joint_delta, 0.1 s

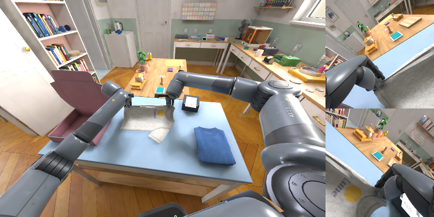R joints 73 63 -75 88 -124 61 -114, 660 -196 100, 4 -1 -100, 97 -24 4, 0, tips 16 35 124, 24 51 125, 6 52 126, -13 48 121. L joints 51 24 -40 78 31 -69 34, 721 61 100, 2 -3 -100, -97 22 -3, 0, tips 15 -40 124, 24 -51 125, 6 -53 125, -13 -48 121. Torso joints 579. Base. Head -14 43. Camera 130 -21 580, 71 -18 -68, -25 -97 0

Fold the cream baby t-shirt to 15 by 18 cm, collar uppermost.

R503516504509508500491499t508547473i498473486m500484491r500500500 L505499502508499490503500t509458475i498528485m500514492r500499500 E501500
